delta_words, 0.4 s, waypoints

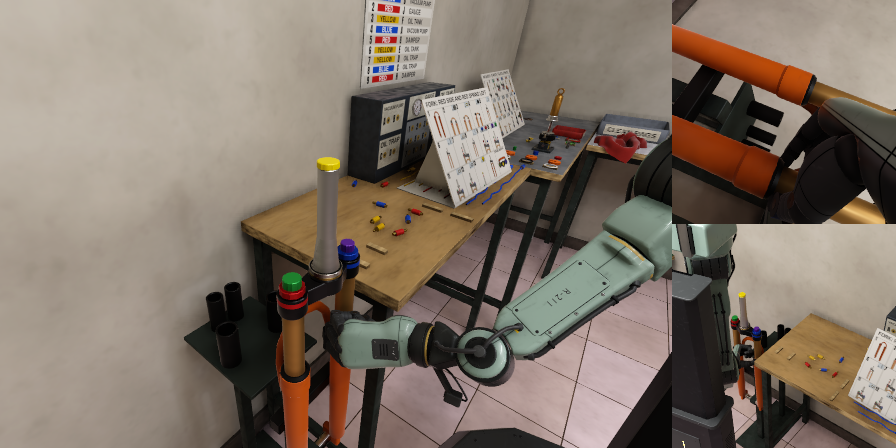R 30 489 502, -34 33 88, -93 0 -36, 18, tips 14 30 148, 20 82 150, 8 53 84, -14 49 75. Base. Camera 622, 2 48 88, 100 -3 0

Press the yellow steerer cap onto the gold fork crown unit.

R away 1 tipaway 0 close 14t501502500i500498500m500500498r500500499 B500500500
